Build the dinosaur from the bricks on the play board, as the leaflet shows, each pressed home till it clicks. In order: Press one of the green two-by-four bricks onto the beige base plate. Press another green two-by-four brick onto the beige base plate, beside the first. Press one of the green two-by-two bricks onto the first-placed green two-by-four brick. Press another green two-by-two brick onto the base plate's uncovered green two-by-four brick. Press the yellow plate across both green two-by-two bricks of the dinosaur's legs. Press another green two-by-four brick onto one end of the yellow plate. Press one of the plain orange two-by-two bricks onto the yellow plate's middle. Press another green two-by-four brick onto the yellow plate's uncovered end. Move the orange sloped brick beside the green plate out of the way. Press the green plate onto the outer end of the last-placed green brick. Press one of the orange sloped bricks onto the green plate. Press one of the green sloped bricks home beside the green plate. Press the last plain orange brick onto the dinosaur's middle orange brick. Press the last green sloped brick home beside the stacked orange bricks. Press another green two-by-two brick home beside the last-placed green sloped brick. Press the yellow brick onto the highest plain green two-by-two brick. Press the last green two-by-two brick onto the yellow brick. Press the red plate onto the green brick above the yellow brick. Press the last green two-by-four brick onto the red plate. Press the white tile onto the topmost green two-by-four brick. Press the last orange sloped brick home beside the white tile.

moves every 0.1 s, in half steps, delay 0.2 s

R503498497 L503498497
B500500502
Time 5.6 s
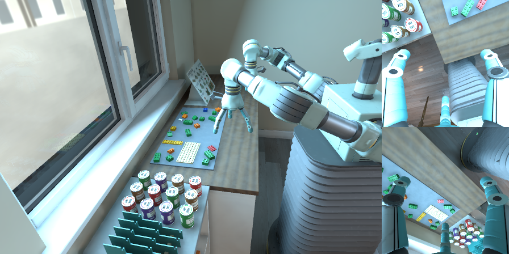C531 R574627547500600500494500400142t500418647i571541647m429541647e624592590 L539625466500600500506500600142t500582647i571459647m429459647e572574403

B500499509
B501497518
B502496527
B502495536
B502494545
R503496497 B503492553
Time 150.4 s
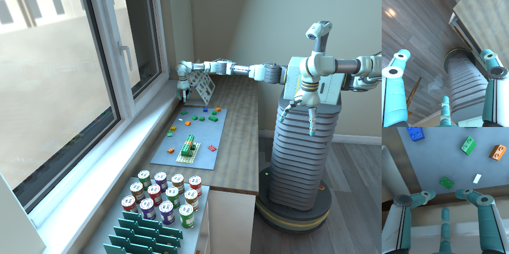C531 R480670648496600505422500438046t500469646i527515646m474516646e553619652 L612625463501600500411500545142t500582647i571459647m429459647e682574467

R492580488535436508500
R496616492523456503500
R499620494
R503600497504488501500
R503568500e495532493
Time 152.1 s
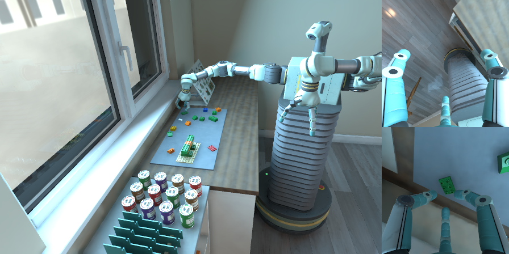C531 R478689646481595524461515409039t500473646i524514646m477514646e555623654 L612625463501600500411500545142t500582647i571459647m429459647e682574467

R498512506t500504500i496497500m504498500
R498514509t500504500i496497500m504498500
R498514509t500504500i496497500m504498500
R498514509t500504500i496498500m504498500
R499512507t500504500i496498500m504498500
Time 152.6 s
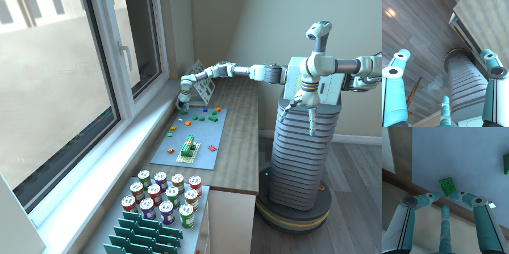C531 R477692647481595524461515409026t500479646i518510647m482510646e555624654 L612625463501600500411500545142t500582647i571459647m429459647e682574467

R499510504t500504500i496498500m504497500
R499506504t500504500i496498500m504497500
R500508503t500504500i496497500m504497500
R502510501t500504500i496497500m504498500
R503512500t500504500i495497500m505498500
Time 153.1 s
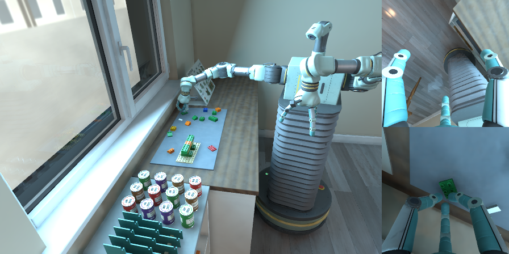C531 R476695648481595524461515409013t500485646i512507647m488507647e554625653 L612625463501600500411500545142t500582647i571459647m429459647e682574467

R503512500t500504500i495498500m505498500
R503508500t500504500i495497500m505497500
Rt500504500i496498499
Rt500505500
Rt500502499i496498498m504498498
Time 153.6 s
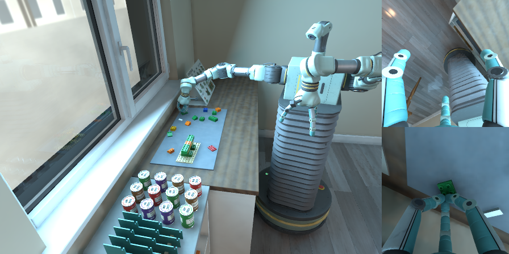C531 R476697648481595524461515409000t500491647i507503647m493504647e554625653 L612625462501600500411500545142t500582647i571459647m429459647e682574467

Rt500504497i493496496m507497496
Rt500505497m508496496
R505502504t500505498i493497497
Ri493497497m507497497
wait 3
R505500504
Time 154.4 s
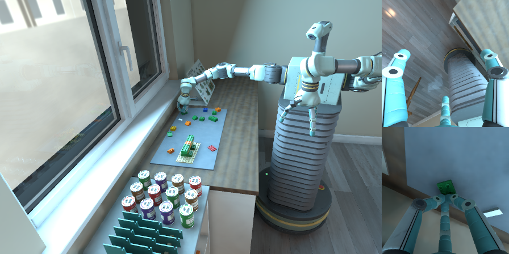C531 R476697648481595524461515409000t500492647i506503647m493503647e554626653 L612625462501600500411500545142t500582647i571459647m429459647e682574467

R507500504
R512500504t500504498
R519500505m507497497
R526500506
R533500507
R535500508i495497497
R530500504m507497496
R523500503
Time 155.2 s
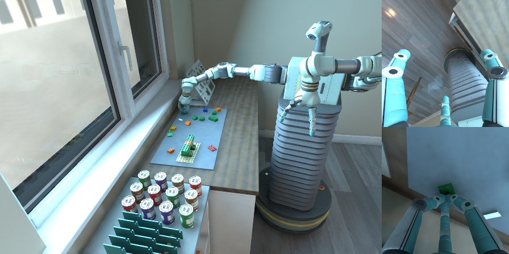C531 R478697649481595524461515409000t500492647i505503647m493503648e556625655 L612625463501600500411500545142t500582647i571459647m429459647e682574467

R516500503i496497497m506497496
hold
Rt500504498
Rt500503498i497497498m506497497
hold
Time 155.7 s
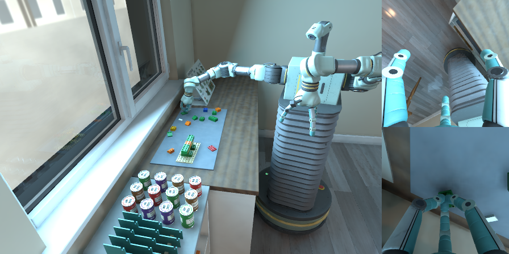C531 R482697649481595524461515409000t500491647i505503646m493503647e559625657 L612625462501600500411500545142t500582647i571459647m429459647e682574467

Rm505497497
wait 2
R506494502i498497498
R504488501t500503498
R504478501
R502466501e500494500
R503462503
R504464501
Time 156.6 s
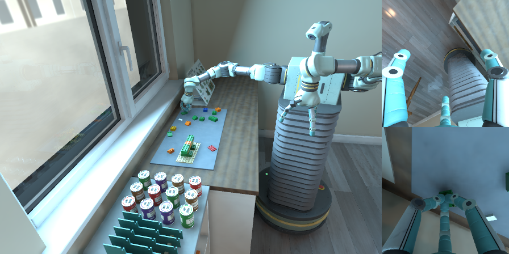C531 R482695649481595524461515409000t500491646i506502646m493502647e559625658 L612625463501600500411500545142t500582647i571459647m429459647e682574467

R504468501
R503470500
R502478501
hold
hold
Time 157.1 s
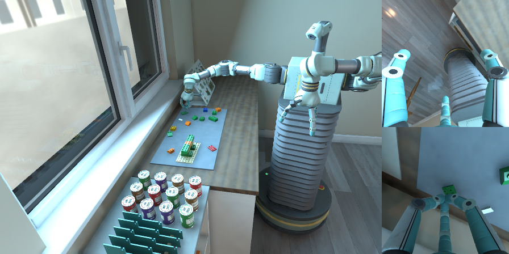C531 R482690649481595524461515409000t500491646i506502646m493502647e559623658 L612625463501600500411500545142t500582647i571459647m429459647e682574467

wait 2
Rt500499500i500500499m501499499
Rt500481506i517509506m484509506
Rt500459508i534520508m464521508
Rt500441502i553531503m443533502
Rt500449495i549529496m455527497
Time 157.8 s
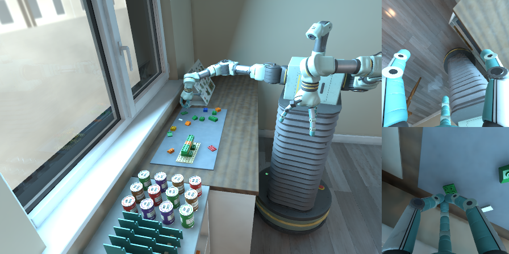C531 R482689649481595524461515409008t500485648i510504648m490504648e559622658 L612625463501600500411500545142t500582647i571459647m429459647e682574467

Rt500472494i533519493
Rt500486495i516510494m486509494
hold
hold
Rt500512499i493497499m505498498
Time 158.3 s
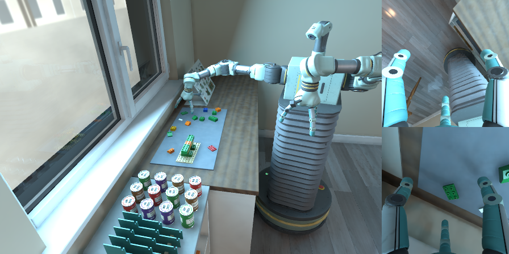C531 R482689649481595524461515409141t500421648i569539649m433537650e559622658 L612625463501600500411500545142t500582647i571459647m429459647e682574467

Ri490494499m510495499
Rt500512499i491496499
Rt500507499i491496499m509495499
Rt500506500i490495500m510495500
Rt500505500i490494500m510494500
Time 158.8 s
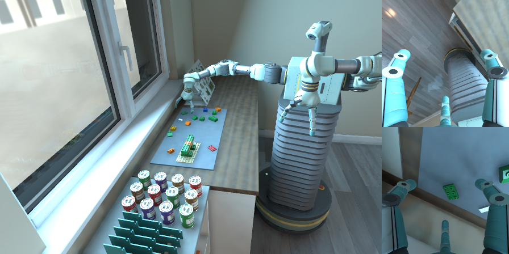C531 R482689649481595524461515409125t500431647i562535647m438535647e559622658 L612625463501600500411500545142t500582647i571459647m429459647e682574467

Rt500505500i490494500m510494500
Rt500506500i490494500m510494500
Rt500507500i490494500m510494500
Rt500508500i490494498m510494498
Rt500508500i490494493m510494493
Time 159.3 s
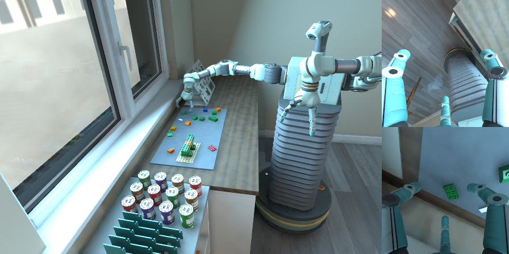C531 R482689649481595524461515409096t500440646i547527647m453527647e559622658 L612625463501600500411500545142t500582647i571459647m429459647e682574467

Rt500508500i490494490m510494490
Rt500509499i493496491m508496491
Rt500512493i496498494m504498494
Rt500512490i497498495m503499495
Rt500510488i498499497
